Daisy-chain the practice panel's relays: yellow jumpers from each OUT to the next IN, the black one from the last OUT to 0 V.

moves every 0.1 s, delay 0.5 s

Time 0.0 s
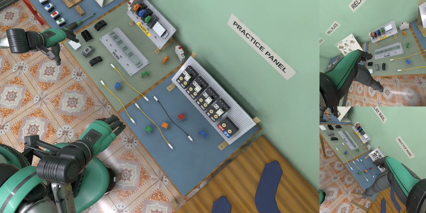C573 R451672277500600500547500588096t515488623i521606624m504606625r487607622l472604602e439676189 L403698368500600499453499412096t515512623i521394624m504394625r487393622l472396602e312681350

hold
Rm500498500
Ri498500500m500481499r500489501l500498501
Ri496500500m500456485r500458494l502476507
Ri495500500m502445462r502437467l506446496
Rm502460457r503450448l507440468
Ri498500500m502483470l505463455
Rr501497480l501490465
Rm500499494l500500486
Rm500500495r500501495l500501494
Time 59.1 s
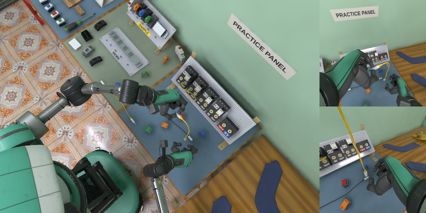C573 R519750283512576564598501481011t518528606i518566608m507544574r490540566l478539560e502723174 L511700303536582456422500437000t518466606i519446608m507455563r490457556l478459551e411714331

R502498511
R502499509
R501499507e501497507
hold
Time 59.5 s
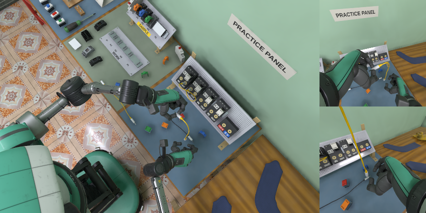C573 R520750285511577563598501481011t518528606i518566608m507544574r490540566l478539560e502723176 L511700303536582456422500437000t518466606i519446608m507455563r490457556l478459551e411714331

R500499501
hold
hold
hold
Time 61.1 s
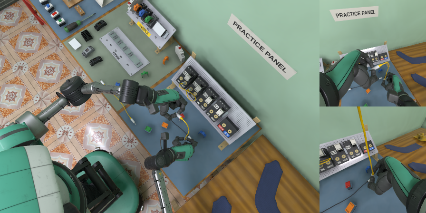C573 R521750290513577563598500480001t518534606i519556608m507544574r490540566l478539560e503723181 L511700303536582456422500437000t518466606i519446608m507455563r490457556l478459551e411713331

Rm500500497r500500497l501501497
Rm500500497r500500497
Rt500503499m500500497r500500497l500500498
R500499501 L499500500499500500500
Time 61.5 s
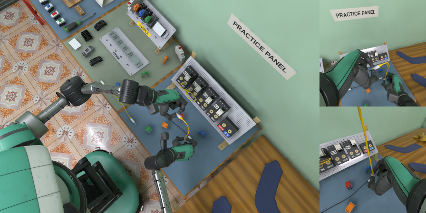C573 R521750290513577563598500480000t518534606i519556608m507544572r490540564l479539557e503723181 L511700303536582456422500437000t518466606i519446608m507455563r490457556l478459551e411713331

R500500505501500498500m500500497r500501498l500501498 L498502504498501500500
R499500511503500496500 L497505509497501500500
R498501521506500492500 L495509517495502499500
R498502530508501488500m500501499r500501499 L492512524493503499500
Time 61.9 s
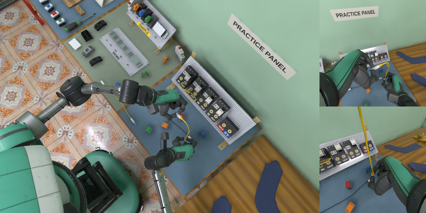C573 R521750290513577563598500480000t518535606i519556608m507544568r490540560l479540554e503723181 L511700303536582456422500437000t518466606i519446608m507455563r490457556l478459551e411713331

R498503535509502486500 L490515528491504499500
R499502537510501486500 L490516529491504499500
R498501537510501485500e494511532 L491517529491504500500
R498502536510501485500e493510534 L491516528491504500500
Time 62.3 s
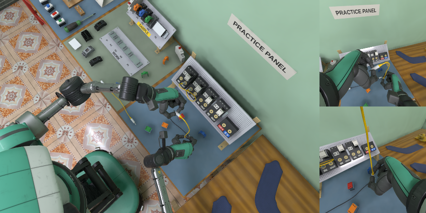C573 R521750295517573566598495480000t518535606i519556608m507544565r490541559l479541552e503726185 L510702307535580452421498439000t518466606i519446608m507455563r490457556l478459551e408716333

R498502536511501485500e490511534 L492516528491504499500
R499502536511501486500e487511534 L494517528491504499500
R500500534510501487500e486508534 L497518529491504500500
R502499531508501488500e487505532 L501519528491504500500
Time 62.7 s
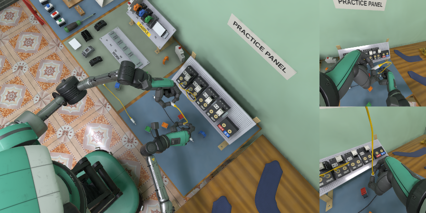C573 R521750311533558575594477476001t518535606i519556608m507545565r490541558l479541552e501732198 L505708319533573439418491444000t518466606i519446608m507455563r490457556l478459551e401724336

R508493525506501491500 L504520527491503499500
R513489519505501494500 L504519527491503499500
R516486515504501495500 L504518526491503499500
R515486512502500496500 L504517524492503500500
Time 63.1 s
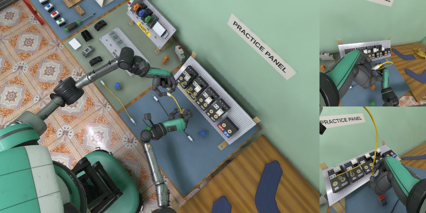C573 R521750327544538581588462470001t518535606i519556608m507545565r490541558l479541552e496736213 L503716331529563428414484451000t518466606i519446608m507455563r490457556l478459551e398728337

R511489508501500498500 L503513519495502500500
R507493505501500499500 L502508511497501500500
R503496502 L500504505t499499499
L500501501500500500500
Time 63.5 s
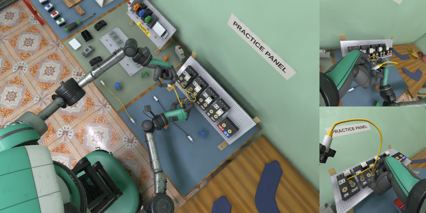C573 R527746336549527583583455466001t518535606i519556608m507545565r490541558l479541552e492735222 L504724342526552418412479458000t518466606i519446608m507455563r490457556l478459551e401727335

hold
hold
R500502500
R501504501501500500500
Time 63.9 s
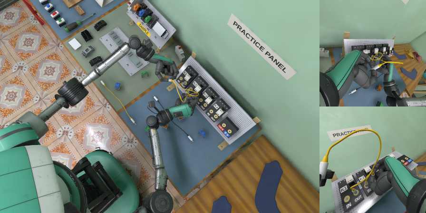C573 R530743339549524584582454465001t518535606i519556608m507545565r490541558l479541552e492734225 L505728348524547415411476462000t518466606i519446608m507455563r490457556l478459551e404724334

R502505501
R502505501501499500500
R502505501
R503504502
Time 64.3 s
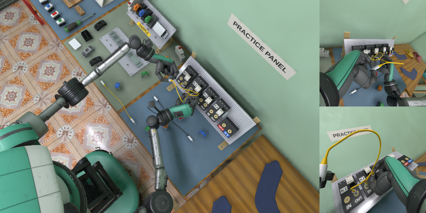C573 R530743339549524583582454465001t518535606i519556608m507545565r490541558l479541552e492734225 L505728348524547415411477462001t517466607i519446608m507455563r490457556l478459551e404724334

R502503502
R502502502
hold
hold
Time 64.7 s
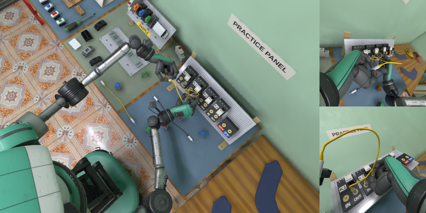C573 R531745340549523584582454465001t518535606i519556608m507545565r490541558l479541552e491735225 L505728348524547415411477462001t517466607i519446608m507455563r490457556l478459551e404724334

hold
Rt501509496i502490495m500500501l500500501
Rt502517490i503483489
R501501501t503524484i504478483m499500500r499501500
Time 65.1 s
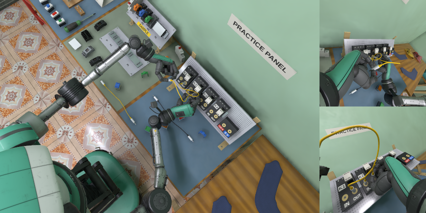C573 R532746340549523584582454465001t518535606i519556608m507545565r490541558l479541552e490735226 L505728348524547415411477462001t517466607i519446608m507455563r490457556l478459551e404724334

R502502501i503478483m500500498r499501499l500501499e500497503
R503504502
R505505503t504525484i505477482r500501498l500501498
R505507503m500500499
R505507503
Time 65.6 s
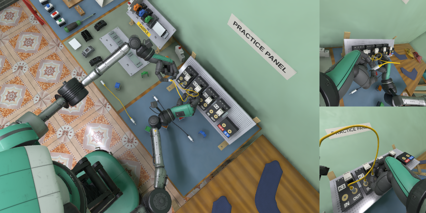C573 R532746340549523584582454465000t518535606i520555608m507545566r490541558l479541553e490735226 L505728348524547415411477462001t517466607i519446608m507455563r490457556l478459551e404724334

R504507503
R504508503 L501500501
R505509504
hold
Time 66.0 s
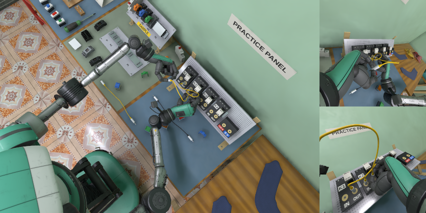C573 R533747341549523584582454465000t518535606i519556608m507545564r490543556l478542551e490734227 L505728348524547415411477462001t517466607i519446608m507455563r490457556l478459551e404724334

hold
hold
hold
hold
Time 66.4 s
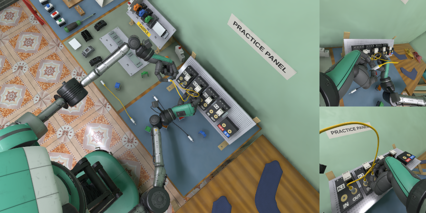C573 R533747341549522584582454465000t520535606i519555608m507545563r490543556l478542551e489735228 L505727347524547415411477462001t517466607i519446608m507455563r490457556l478459551e404723334

hold
R501506503
R500505502t498520487i504479486
R499503501t498516490i504483489m500501499
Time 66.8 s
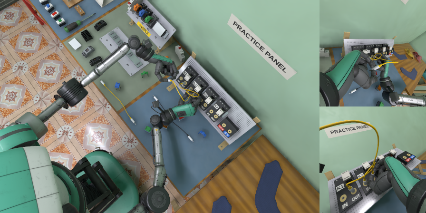C573 R534748341549522584582454465000t522536606i519556608m507545563r490543556l478542551e489735228 L505728348524547415411477462001t517466607i519446608m507455563r490457556l478459551e404723334

R498502500t497513493i503486492
Rt497511494i502487493
Rt497510495i502488494
Rt497509495i502489494
Rt498508496 Lt501498499
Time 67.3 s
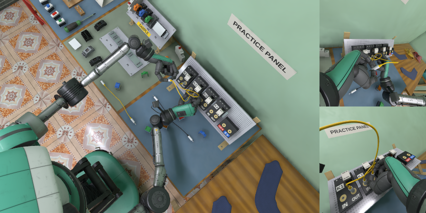C573 R534748341549523584582454465000t522536606i519556608m507545563r490543556l478542551e490735228 L505728348524547415411477462001t517466607i519446608m507455563r490457556l478459551e404723334

R502500500t499508496i497491495
Ri497492495
Rt500507497
hold
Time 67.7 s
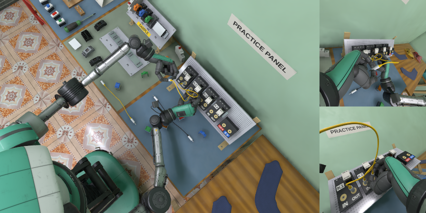C573 R533748341549523584582454465000t520536606i523555609m507546562r490543556l478542551e490735227 L505728348524547415411477462001t517466607i519446608m507455563r490457556l478459551e404723334

Ri502492495m500499501 Lt500496498i501507496
Rt500504498i501496497m500499504r500499502l501499502 Li501507495
Rt500499500i500503498m500498508r500499504l501499503
Rt499496501i499507499m500501508r500498509l501498507
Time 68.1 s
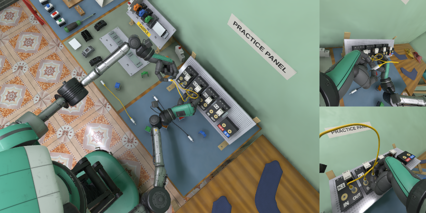C573 R533748341549523584582454465000t518535606i518556609m507546562r490543556l478542551e490735227 L505728348524547415411477462001t518467607i519446608m507455563r490457556l478459551e404723334

Ri499507500m500498505
Rt499496500m500499504l500499504
R499499499t500497500i499503500m500499503r500500502
R497498496t500497500i499503500l500500501
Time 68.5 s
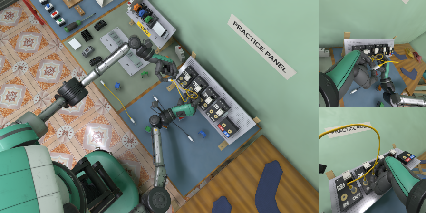C573 R533748341549523584582454465000t518535606i519557608m507544566r490542558l479541553e490735227 L505728348524547415411477462001t518467607i519447607m507455563r490457556l478459551e404723334

R495498492i500502500
R493497486
R490496482499500503500
R489498479498500507500e511498479
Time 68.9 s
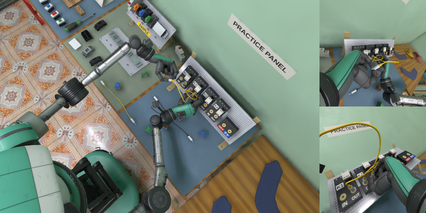C573 R533748341549523584582454465008t517530606i518564608m507543573r490541565l478539559e490735227 L505728348524547415411477462001t518467607i519447607m507455563r490457556l478459551e404723334

R488500478497500512500
R488501478496500515500
R489502478496499517500 L499501499
R489502478496499518500 L497505495499499500500
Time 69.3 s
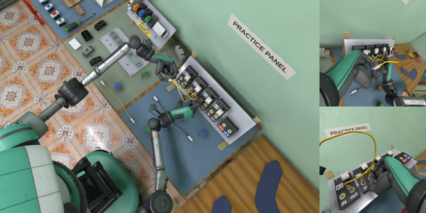C573 R530747336548525584583456465011t517528607i518566608m507543574r490541566l478540559e492736221 L505728348524547415411477462001t518467607i519447607m507455563r490457556l478459551e404723334

R489503478496500519500e507496481 L493509489499496500500
R488502480495500519500 L488515481498493500500
R487498485495499518500 L484520475497491500500
R485496491495499518500 L486522471496491500500
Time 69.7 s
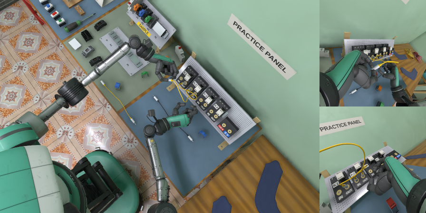C573 R525748326541538583591472468011t517528607i518566608m507543574r490541566l478540559e496735212 L505728348524547415411477462001t518467607i519447607m507455563r490457556l478459551e404724334

R485493496495499518500 L492520471497491500500
R484492499496499518500e502493507 L502516473497492501500
R484492500496500518500 L511512475497494501500
R484492500495500519500 L515510477498495500500
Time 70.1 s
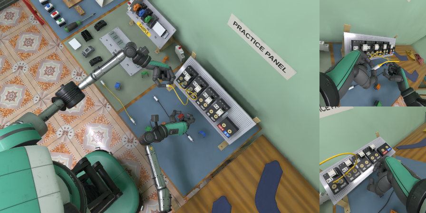C573 R519749317528553580595496470011t517528607i518566608m507543574r490541566l478540559e499734205 L501734341532545417415475454001t518467607i519447607m507455563r490457556l478459551e393738334

R484492500495499519500 L515508480499495500500
R484492500496499517500 L511505486499496500500t499496497i501507496
R486493500496499515500 L506504490499498500500
R490495500497500512500 L502502496
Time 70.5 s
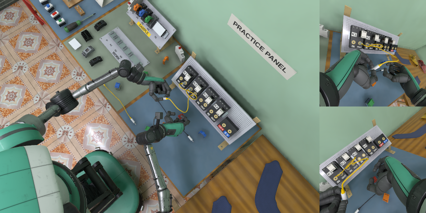C573 R511746316511563577593520470011t517528607i518566608m507543574r490541566l478540559e499732207 L501742329542542419421472445001t518467607i519447607m507455563r490457556l478459551e387748331

R493497500498500507500 L501500499500499500500
R497499500499500503500
hold
hold
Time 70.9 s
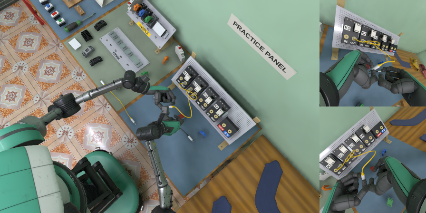C573 R504743316493569572586541469011t517528607i518566608m507543574r490541566l478540559e498731212 L506745323546540421424471441000t518466607i519446608m507455563r490457556l478459551e388750328

hold
hold
R503499503501500502500
R505499507502500503500
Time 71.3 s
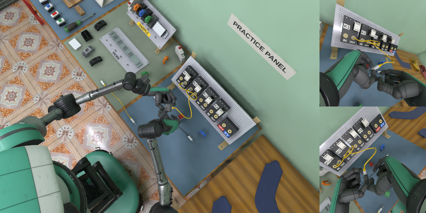C573 R502743316488569571582547468011t517528607i518566608m507543574r490541566l478540559e498731213 L507745322547540421425471441000t518466606i519446608m507455563r490457556l478459551e388751328

R507499511502500504500
R507499512502500504500e499496506
R506499511
R503499508
R501499504
hold
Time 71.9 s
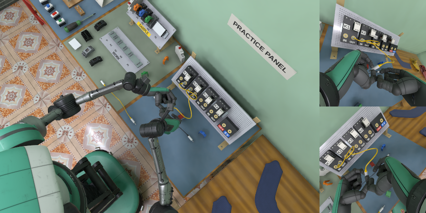C573 R504742318486568572581550469011t517528607i518566608m507543574r490541566l478540559e498731215 L507745322547540421425471441000t517466606i519446608m507455563r490457556l478459551e388751328

hold
hold
hold
hold
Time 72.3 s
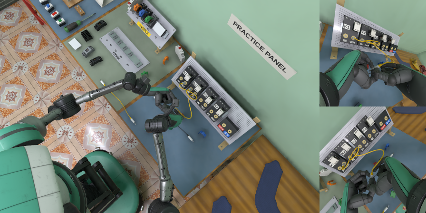C573 R506742323484566573580553470011t517528607i518566608m507543574r490541566l478540559e497729217 L507745322547540421425471441000t517466606i519446608m507455563r490457556l478459551e388750328

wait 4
R500500500
Rt500503500i500497500
Rt500505500i500495500
Ri500495500
Ri501495500
Ri501495500
Rt500502500i501495500
Rt500497500i500495500
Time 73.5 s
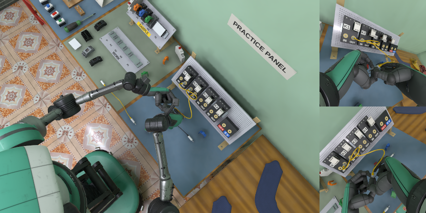C573 R506742323484566573580552470007t517531607i518563608m507543574r490541566l478540559e497729217 L507745322547540421425471441000t517466606i519446608m507455563r490457556l478459551e388750328

Ri500497500
Rt500502498i500498498
Rt501506498i501497497m500500497r500500497l500500498
Rl501500497
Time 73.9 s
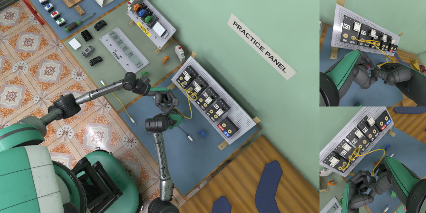C573 R506742323484566573580552470002t517533607i519557608m507543574r490541566l478540559e497729217 L507745322547540421425471441000t517466606i519446608m507455563r490457556l478459551e388750328

Rm500500497r500500497
Rm500500497r500500497l501501498
Ri500496498m500500497l500500498
Rm500500497r500500497l500500498
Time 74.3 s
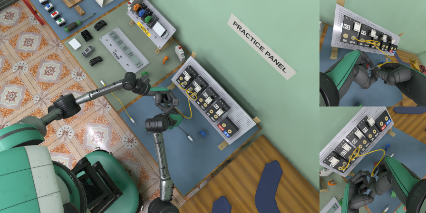C573 R506742323484566573580552470001t517533606i519555608m507543573r490541565l478540559e497729217 L507745322547540421425471441000t517466606i519446608m507455563r490457556l478459551e388750328

Lt500498499i501506496
Rt500504498m500500497r500501497l500501498 Lt500499500i500502499
Lt500501500i500499500
Lt500501500i500499500
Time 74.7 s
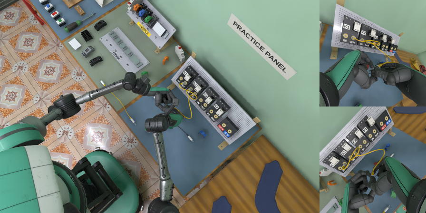C573 R506742323484566573580552470000t518534606i519556608m507543569r490541561l479540555e497729217 L507745322547540421425471441000t517466606i519446608m507455563r490457556l478459551e388750328

Ri501495498m500501499r500501499 Lt500502500i500498500
Lt500503500i500498500
Lt500506499i499493499m500500502r500501501l500501501
Lt500504500i499493500m500501505r500501502l501502503
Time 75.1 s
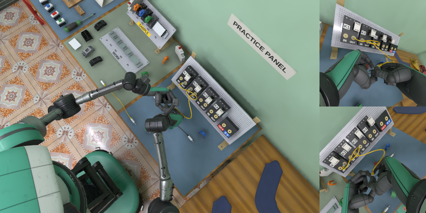C573 R506742323484566573580552470000t517535606i519556608m507543565r490541558l478541553e497729217 L507745322547540421425471441001t517466607i519445608m507455563r490457556l478459551e388750328

Lt500500499i499495500m500500506r500502506l501502505
Lt500497500m500500506r500501504
L499499501t500499500i500497500m499500505r500503504
R502499500501501498500 L498498503t500501501m499501504r500502503l500500502
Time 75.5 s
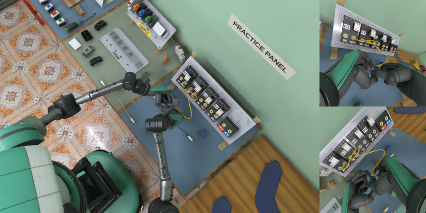C573 R506742323484566573580552470000t517535606i519556608m507544564r490542558l478541553e497729217 L507745322547540421425471441007t517470606i518442608m507455564r490457556l478459551e388750328

R504499500501501495500 L496497506m500501503r500501503
R507499499502502490500 L492494511500501500500t500501500l500500502
R510498499503504486500 L488491516501503500500m500500501
R511498499504505485500 L483490519502506500500r500499501l500500502
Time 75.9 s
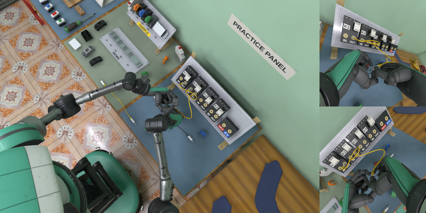C573 R506742323484566573580552470000t517535606i519556608m507544564r490542558l478541553e497729217 L507745323547540421425471441009t517470606i518436608m506456571r490460562l479461556e388750328

R512498499504505484500 L481488520503510500500r500499501
R512498499503505484500 L490484523504512499500r500499501
R512498500503505484500 L503480525504512499500
R513498500504504483500e502499497 L516478526503511500500
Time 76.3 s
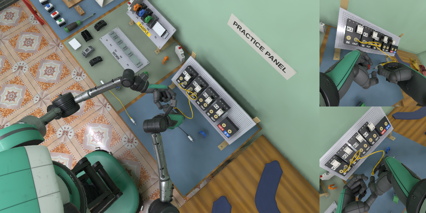C573 R509742322496565576585542468000t517535606i519556608m507544564r490542558l478541553e498730216 L503742327545541421424471442011t517472606i518434608m506457574r490461564l478461558e387749330

R513499499504504483500e502499497 L524477524503509500500
R513499499504505484500e500501498 L521481518503506500500
R512498499504505484500e499502500 L513488511502504500500
R511498499504505484500e499502501 L505495506
